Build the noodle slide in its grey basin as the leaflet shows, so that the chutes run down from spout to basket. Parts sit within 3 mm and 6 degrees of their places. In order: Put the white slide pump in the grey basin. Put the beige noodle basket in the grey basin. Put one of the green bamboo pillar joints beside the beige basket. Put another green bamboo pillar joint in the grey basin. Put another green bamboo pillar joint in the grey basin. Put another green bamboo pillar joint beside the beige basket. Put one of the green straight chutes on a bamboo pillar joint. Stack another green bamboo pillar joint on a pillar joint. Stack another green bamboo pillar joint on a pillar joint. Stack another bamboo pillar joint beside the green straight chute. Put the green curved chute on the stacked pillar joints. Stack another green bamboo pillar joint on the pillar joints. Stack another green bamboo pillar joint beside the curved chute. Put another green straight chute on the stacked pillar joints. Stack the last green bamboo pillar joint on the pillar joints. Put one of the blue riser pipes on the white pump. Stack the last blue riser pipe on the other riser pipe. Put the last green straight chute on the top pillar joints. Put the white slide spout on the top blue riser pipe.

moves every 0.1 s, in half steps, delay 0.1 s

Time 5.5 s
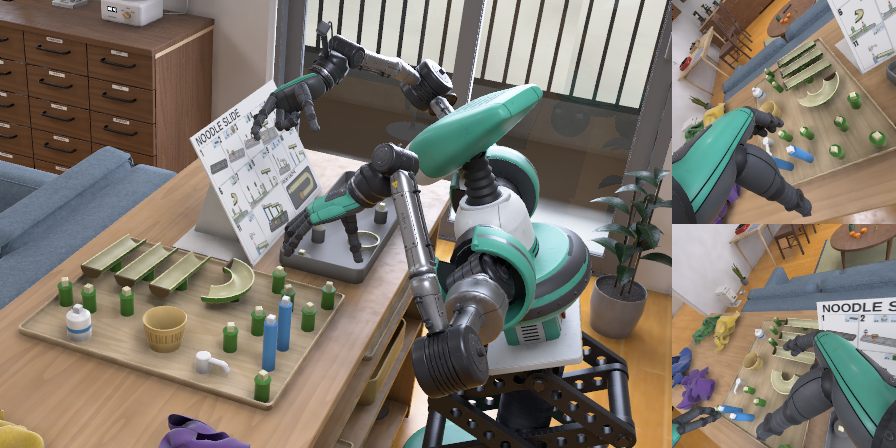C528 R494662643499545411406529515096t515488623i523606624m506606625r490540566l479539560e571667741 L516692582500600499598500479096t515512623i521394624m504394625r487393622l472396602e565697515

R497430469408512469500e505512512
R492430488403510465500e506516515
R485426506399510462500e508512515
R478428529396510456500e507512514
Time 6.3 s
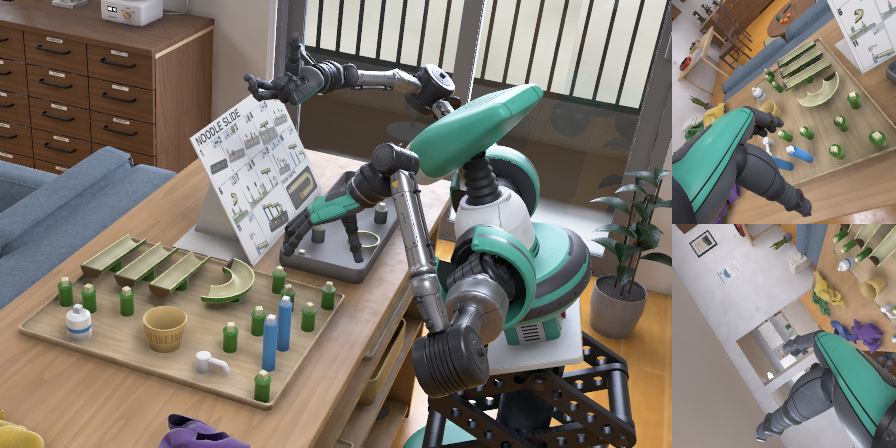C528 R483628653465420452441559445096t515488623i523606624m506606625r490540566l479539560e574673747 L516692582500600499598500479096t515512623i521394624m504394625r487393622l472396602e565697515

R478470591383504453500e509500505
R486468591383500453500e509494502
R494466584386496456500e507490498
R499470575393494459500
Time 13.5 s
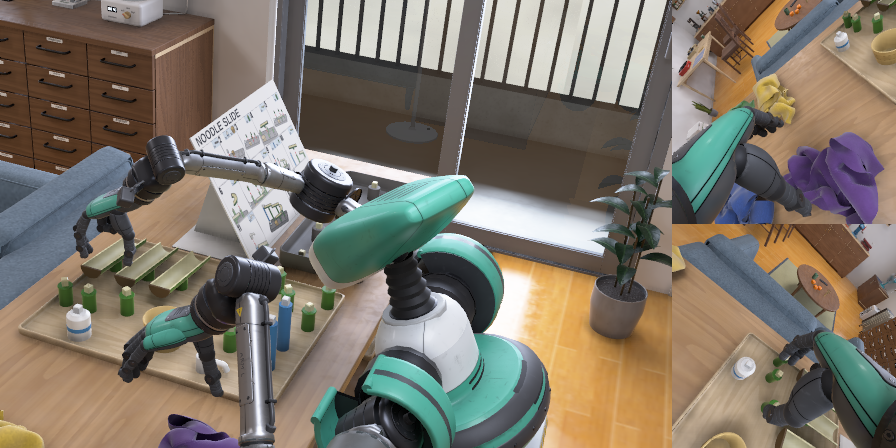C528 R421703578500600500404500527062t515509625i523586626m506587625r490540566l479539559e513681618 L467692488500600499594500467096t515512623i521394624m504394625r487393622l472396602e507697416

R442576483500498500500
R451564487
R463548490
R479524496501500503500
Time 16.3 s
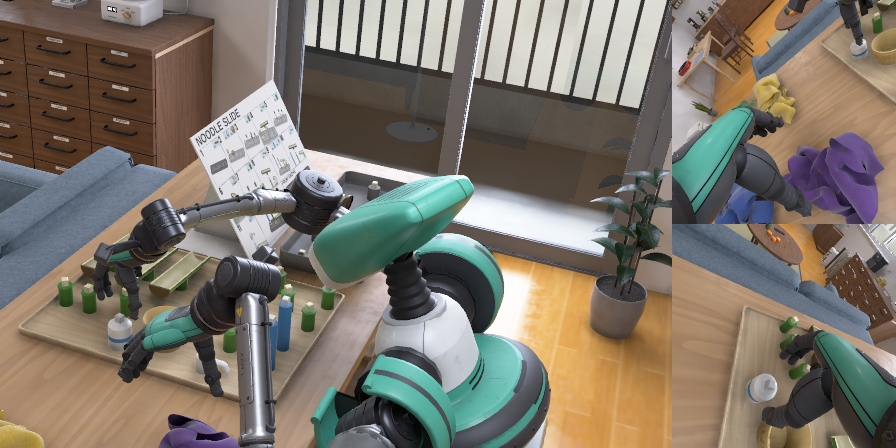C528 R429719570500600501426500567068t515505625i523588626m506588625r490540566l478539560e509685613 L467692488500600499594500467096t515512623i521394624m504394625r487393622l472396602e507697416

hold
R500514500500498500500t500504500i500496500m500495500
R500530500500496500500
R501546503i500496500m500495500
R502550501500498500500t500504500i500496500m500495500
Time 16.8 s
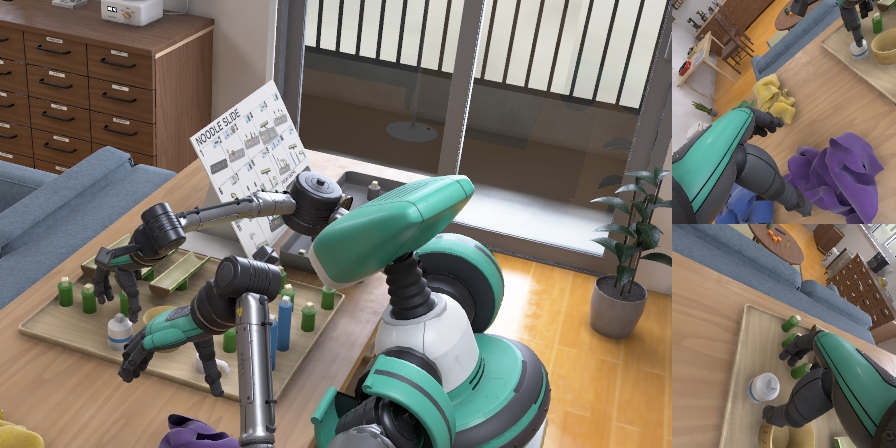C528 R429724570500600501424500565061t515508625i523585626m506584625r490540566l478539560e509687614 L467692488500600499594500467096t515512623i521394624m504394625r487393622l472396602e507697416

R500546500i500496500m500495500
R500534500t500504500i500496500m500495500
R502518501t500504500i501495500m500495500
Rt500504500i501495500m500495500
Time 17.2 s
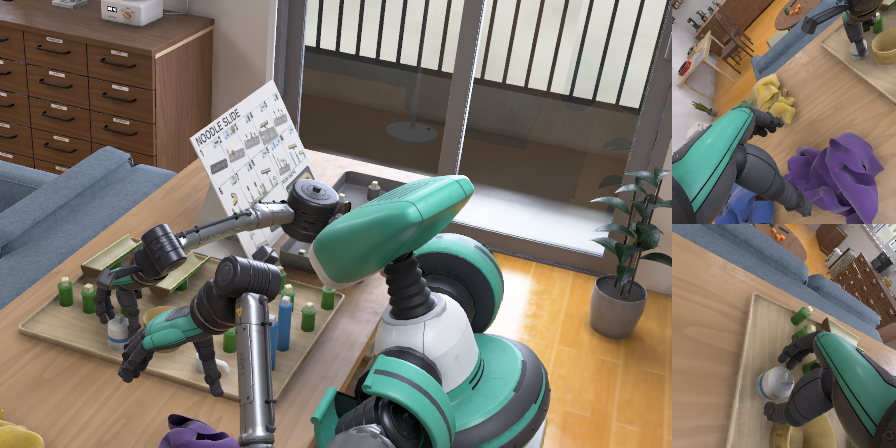C528 R429733570500600500424500565052t515512625i523580626m506578625r490540566l478539560e508691616 L467692488500600499594500467096t515512623i521394624m504394625r487393622l472396602e507697416

Rt500504500i500495500m500495500
Rt500504500i500494500m500495500
Rt500504500i500494500m500495500
Rt500505500i500494500m500495500
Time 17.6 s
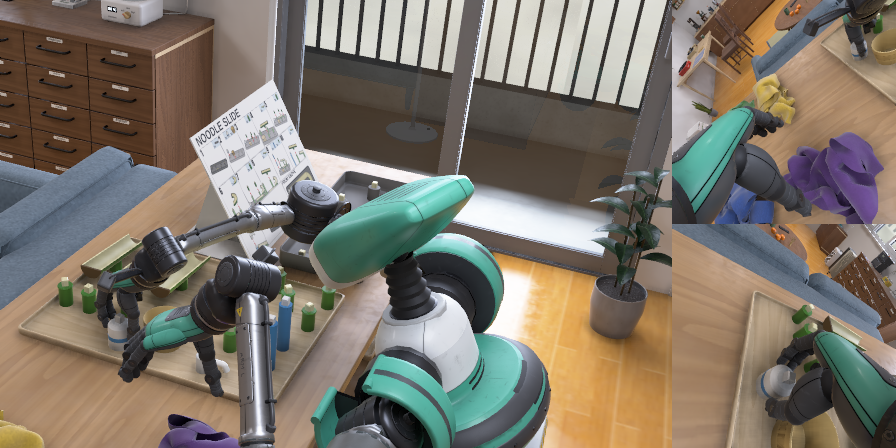C528 R429733570500600500424500565041t515517625i524574626m506572625r490540566l478539560e508691616 L467692488500600499594500467096t515512623i521394624m504394625r487393622l472396602e507697416

R501496498t500505500i500494500m500495500
R501472498t500503499i500498499m500498499
R500442500t500512498i499495499m500495498r500500498l501500498e506472494
R504414505t501521495i499491497m500492496r500500497l501500497e508456491
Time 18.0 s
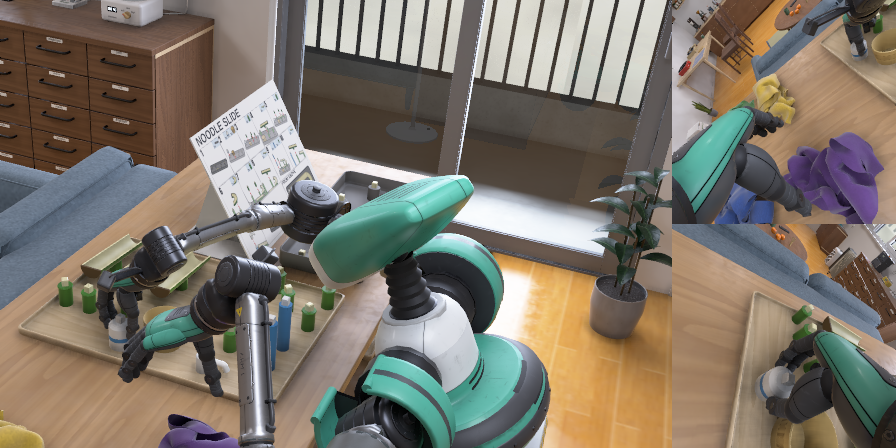C528 R429729570500600500424500565037t515518625i524570626m506569626r490540566l478539560e509688615 L467692488500600499594500467096t515512623i521394624m504394625r487393622l472396602e507697416

R514402512500498500500t502524494i498489497m500490496e516454501
R536418533r500500497l501500497
R559448560500498500500t502524494i498488497m500488496r500500497
R572480576l501500498
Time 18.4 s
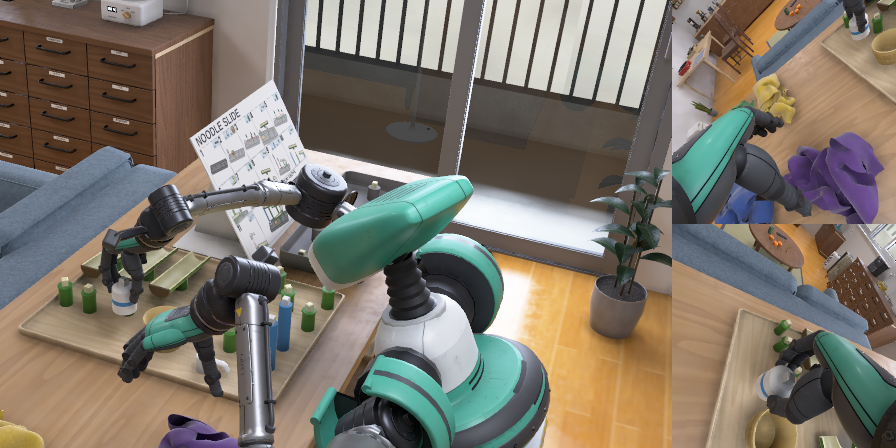C528 R434712575500600501423499564034t515520624i524570625m506569625r490540563l479539556e514682621 L467692488500600500594500467096t515512623i521394624m504394625r487393622l472396602e507697416

R577498579498496499500r500500497l500500498e565510591
R580508579e574510587
R580508579501496498500r500501497l500500498
R579510581
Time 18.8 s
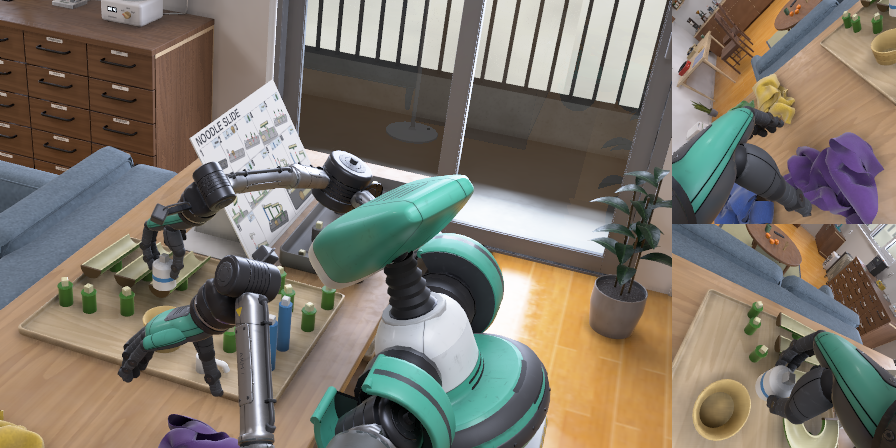C528 R449711592499600500422500562034t515520624i524570625m506569625r490540560l479539554e529684640 L467692488500600499594500467096t515512623i521394624m504394625r487393622l472396602e507697416

R579510581501498498500r500501498l500501498
R580510582499498497500
R581510580498496499500e603524551
R581512580r499501499l500501499e608524543
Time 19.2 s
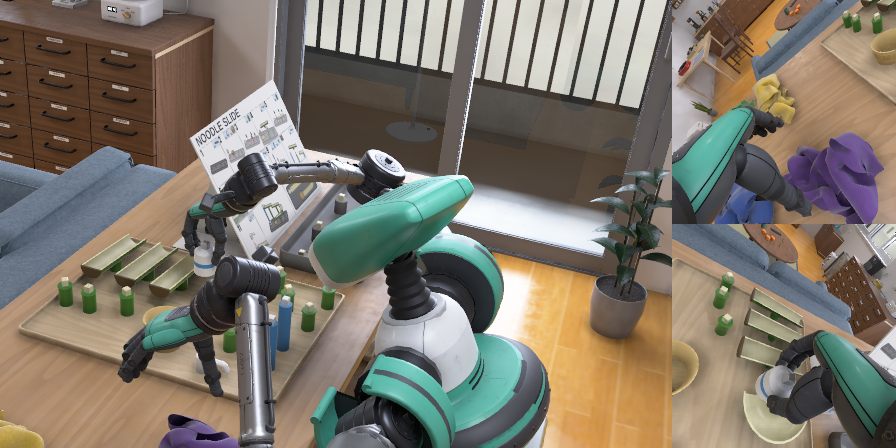C528 R463713608500600500421500561034t515520624i524570625m506569625r490541558l479540552e543688651 L467692488500600500594500467096t515512623i521394624m504394625r487393622l472396602e507697416

R580510579501496498500e609528531
R580510579
R579506581501498498500r500501499l500501499
R580508579501498498500
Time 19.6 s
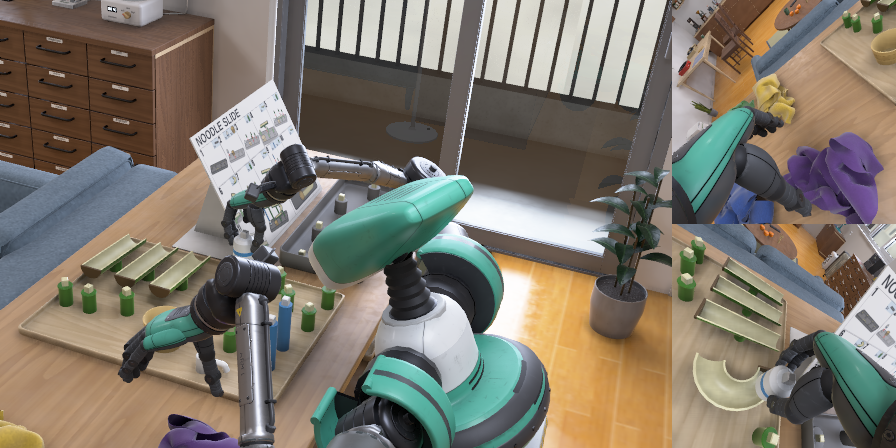C528 R482716627500600500419500559034t515520624i524570625m506569625r490542557l478541551e572696659 L467692488500600499594500467096t515512623i521394624m504394625r487393622l472396602e507697416

R580508579501496498500
R579508581
R578508578500498500500
R567506566500498500500
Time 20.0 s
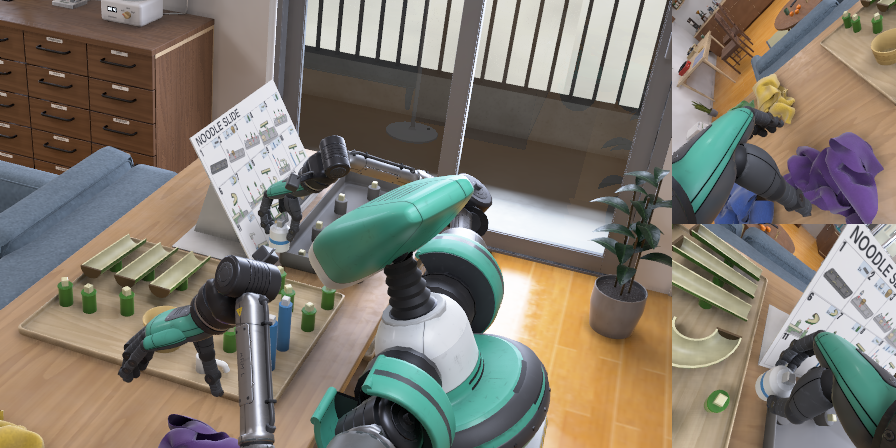C528 R498718645500600500418500557034t515520624i524570625m506569625r490543556l478542551e596704657 L467692488500600499594500467096t515512623i521394624m504394625r487393622l472396602e507697416

R552504551
R530502531501498498500
hold
hold
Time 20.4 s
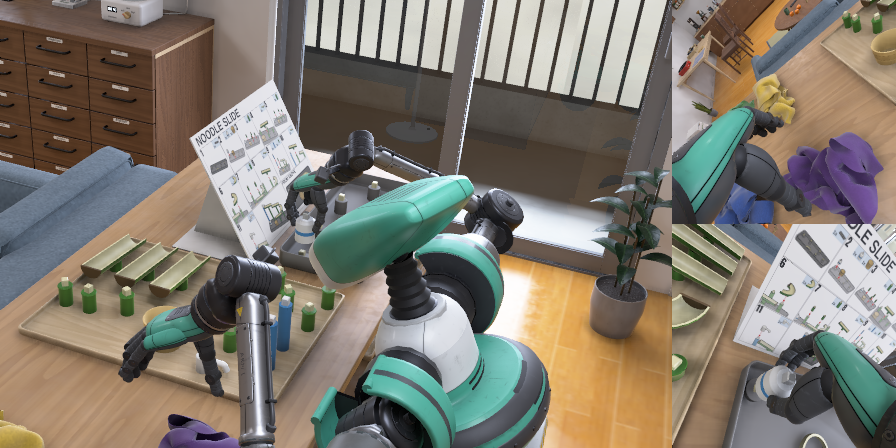C528 R507719654500600500417500556034t515520624i524570625m506569625r490543556l478542551e604706654 L468692488500600499594500467096t515512623i521394624m504394625r487393622l472396602e507697416

hold
R497518501497496498500
R493538503495490497500
R493542503497492498500
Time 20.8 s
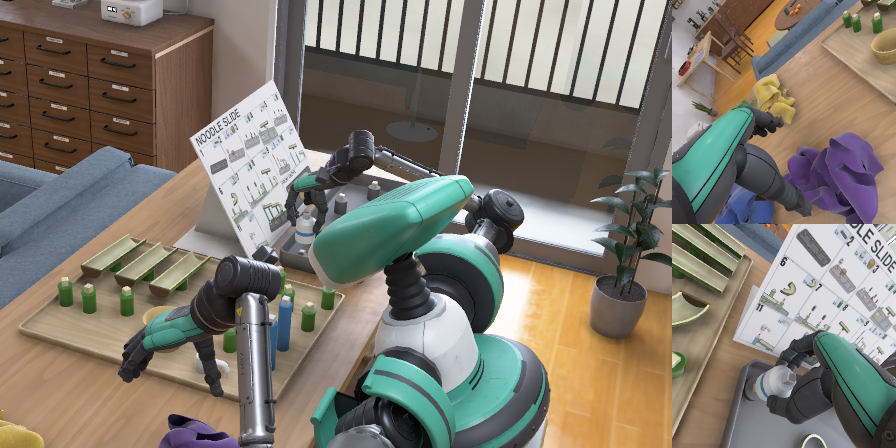C528 R506721654501600499415502553034t515520624i524570625m506569625r490543556l478542551e605707653 L467692488500600499594500467096t515512623i521394624m504394625r487393622l472396602e507697416

R497536501498496499500e509508497
R500530500e512512496
R500524500
R500514500
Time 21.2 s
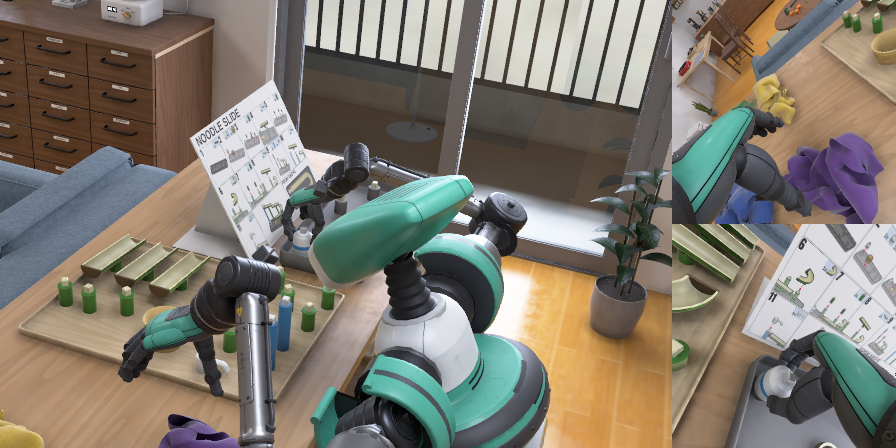C528 R506729655502600497414503551034t515520624i524570625m506569625r490543556l478542551e607708652 L467692488500600499594500467096t515512623i521394624m504394625r487393622l472396602e507697416

hold
R502506501500500500500
hold
hold
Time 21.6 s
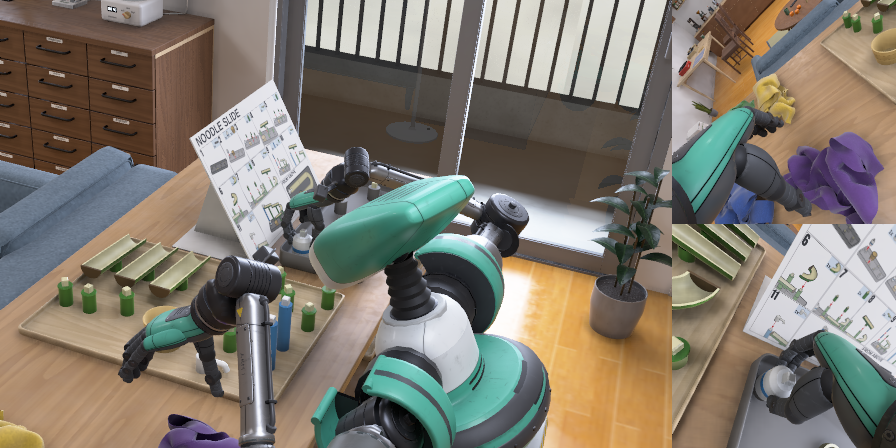C528 R506730654501600498414502551034t516520624i524569625m506569625r490543556l478542551e607708652 L468692488500600499594500467096t515512623i521394624m504394625r487393622l472396602e507697416

R502504501t501518496i499491498m500492498
Rt500506499i500497499m500497499
R502502501t500499500i500501500m500501500
Rt500499500
Rt500499500i500502500m500502500
R500500500t500498500i500502500m500502500
R500498500t500495500i500506500m500508500r500499502l500499501
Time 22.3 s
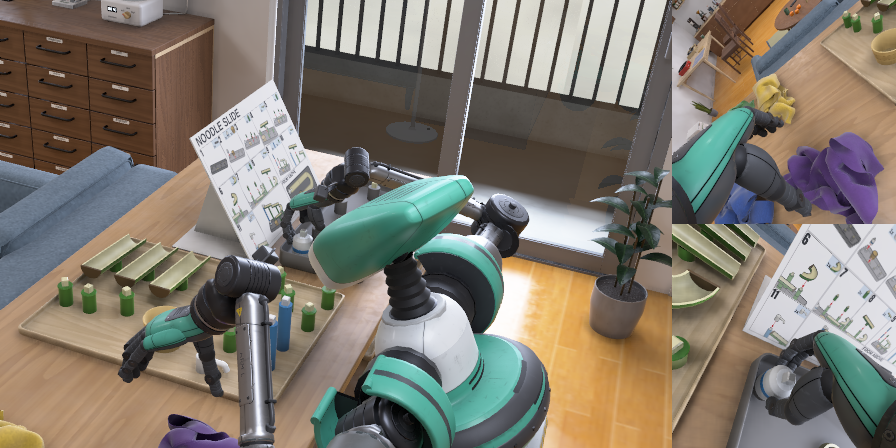C528 R506730655502600498414503551039t516518624i524572625m506571625r490543556l478542551e607708652 L467692488500600499594500467096t515512623i521394624m504394625r487393622l472396602e507697416

Rt500492500i499510500m500511500r500497503
R500496500t499495500r500498506l500499504
R501492498i500505500l501497505
R498474496r500500503l501498506
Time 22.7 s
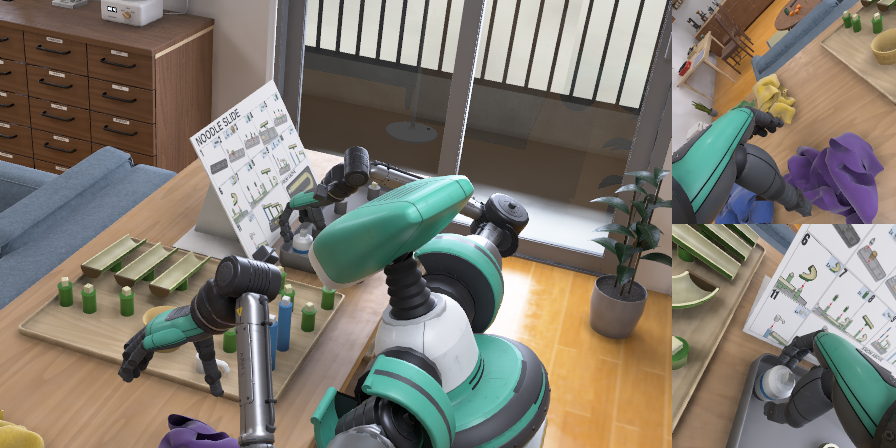C528 R506729655502600498414503551055t515511624i523581625m506581625r490540560l478541553e607708652 L467692488500600499594500467096t515512623i521394624m504394625r487393622l472396602e507697416

R490460486r500500502l501499504
R468466457503496499500r500500502l500501503
R446482429507494497500r500500502l501500502
R433492416508494496500r500500502
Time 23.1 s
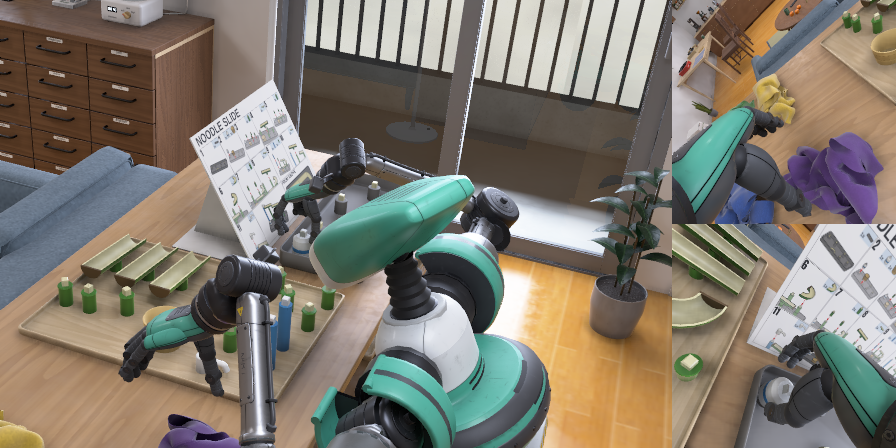C528 R500723646503600500413502549056t515511624i524582625m506582625r490540564l478539559e597705656 L468692488500600499594500467096t515512623i521394624m504394625r487393622l472396602e507697416

R431494412508494496500r500500502
R433496413507494497500e392470518
R434498411507494497500e391466510
R434496411507494497500e387464497
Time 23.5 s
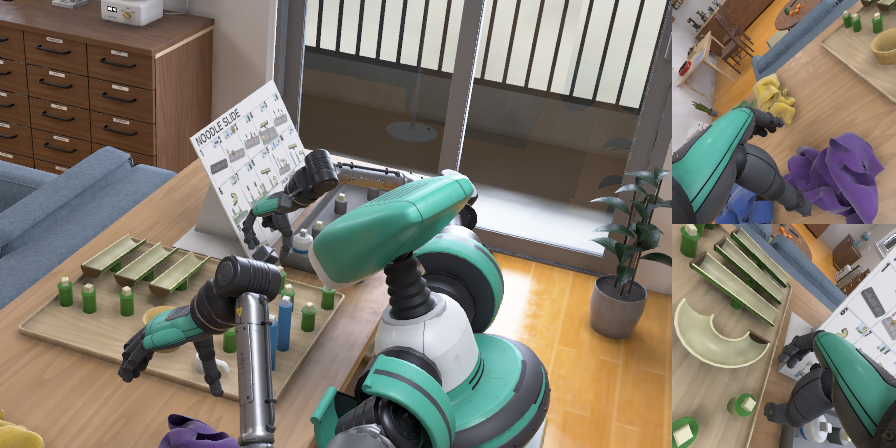C528 R488722630505600505411502546056t515511624i524582625m506582625r490540566l479539560e580700660 L467692488500600499594500467096t515512623i521394624m504394625r487393622l472396602e507697416

R434498411507494497500e386464487
R433498413508494498500
R435498414508494498500
R436496412507494497500
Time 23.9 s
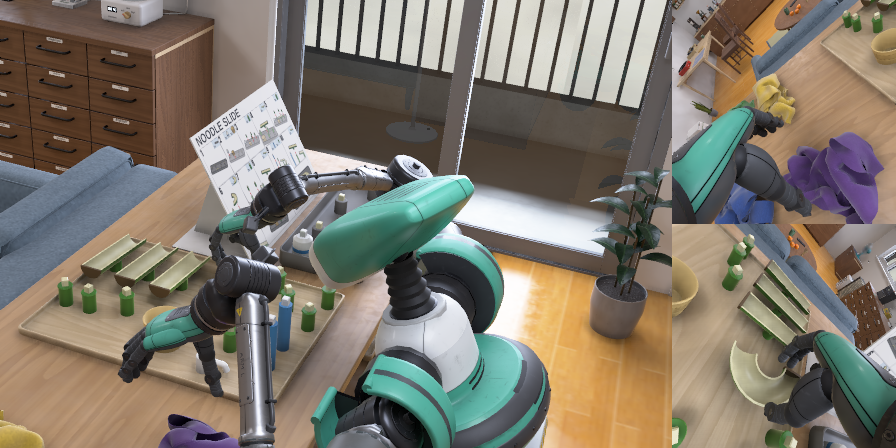C528 R474722611507599512409501542056t515511624i524582625m506582625r490540566l479539560e555692656 L467692488500600499594500467096t515512623i521394624m504394625r487393622l472396602e507697416

R436496412507494497500
R436496412508494498500e404476439
R436498412508492498500e412472430
R435498414507492500500
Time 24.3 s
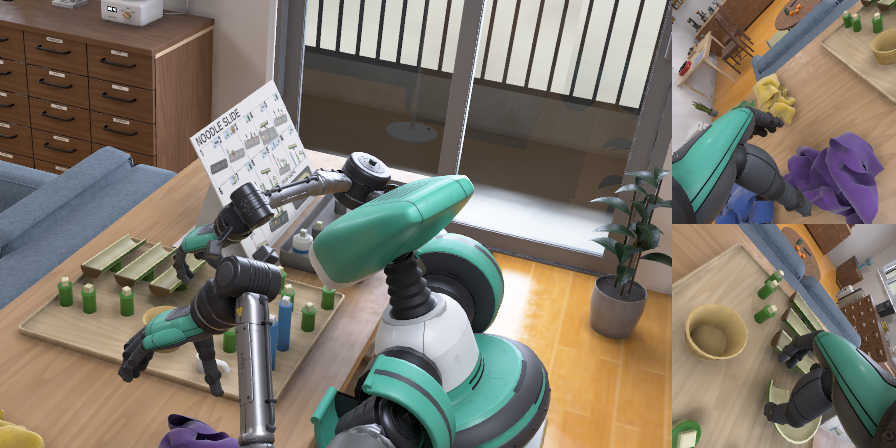C528 R459721590509598519407501538056t515511624i524582625m506582625r490540566l479539560e528686640 L467692488500600499594500467096t515512623i521394624m504394625r487393622l472396602e507697416

R438498416507494500500
R446496429506496499500
R460498445506496499500
R478498471
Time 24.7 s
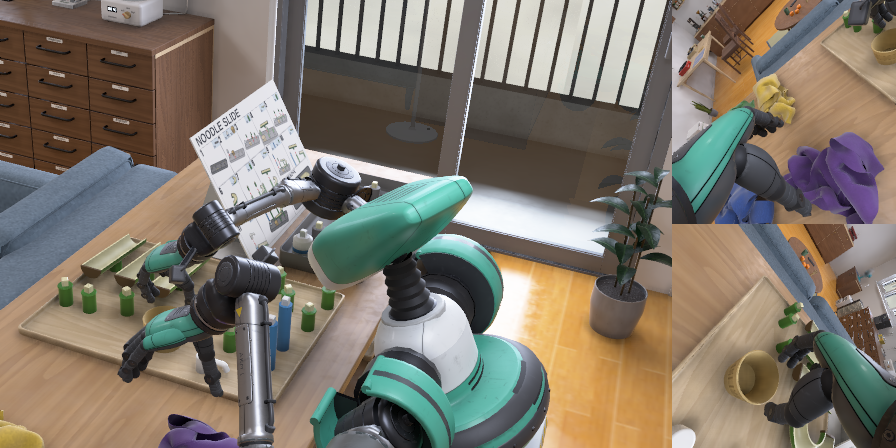C528 R449720575510597524406501535056t515511624i524582625m506582625r490540566l479539560e517684628 L467692488500600499594500467096t515512623i521394624m504394625r487393622l472396602e507697416

hold
hold
hold
R500502500t500498500i500503500m500503500
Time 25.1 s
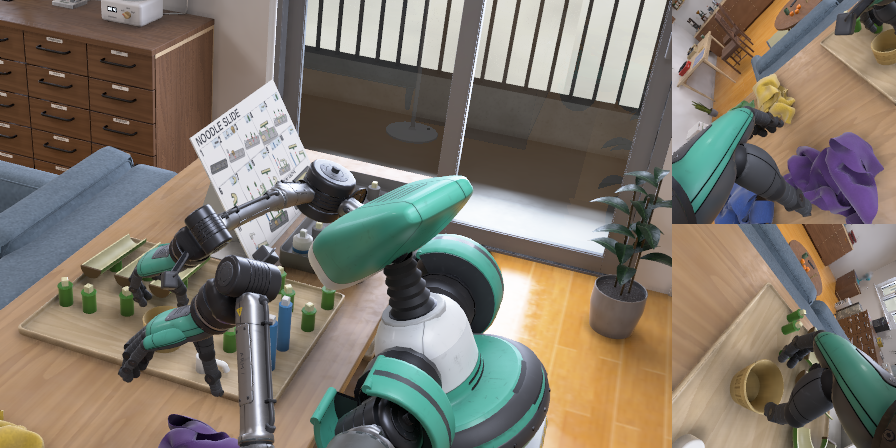C528 R447720573509597525406500534056t515511624i524582625m506582625r490540566l479539560e515684624 L467692488500600499594500467096t515512623i521394624m504394625r487393622l472396602e507697416

Rt500492500i500509500m500509500
Rt500487500i500514500m500514500
Rt500487500i500512500m500512500
hold
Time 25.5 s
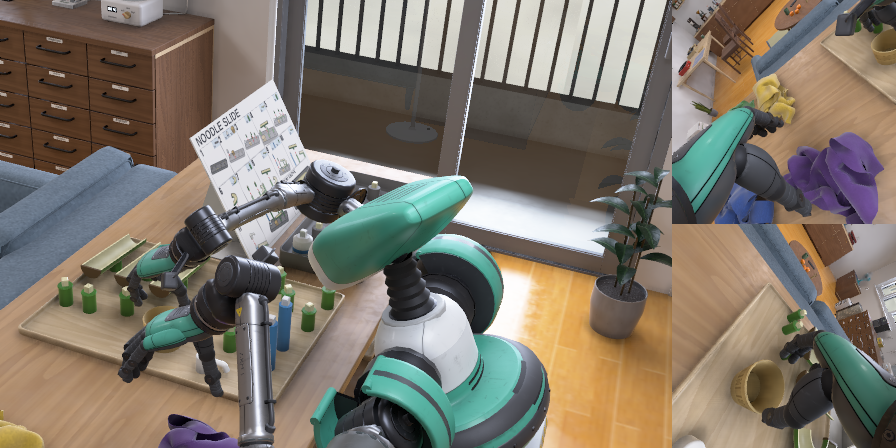C528 R447721573509597525406500534077t515501625i524593625m506593625r490540566l479539560e515684624 L467692488500600499594500467096t515512623i521394624m504394625r487393622l472396602e507697416

Rm500503500
hold
R500502500
R503510502
R506522502e503504507
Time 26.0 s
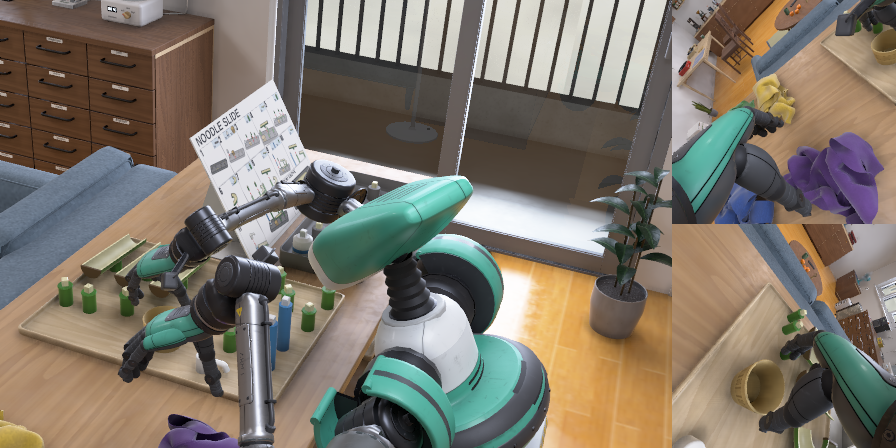C528 R448722573509597525406500534087t515495624i524597625m506598625r490540566l479539560e515684624 L467692488500600499594500467096t515512623i521394624m504394625r487393622l472396602e507697416

R505534503e505506511
R503538502e502512508
R502536501
R500528500
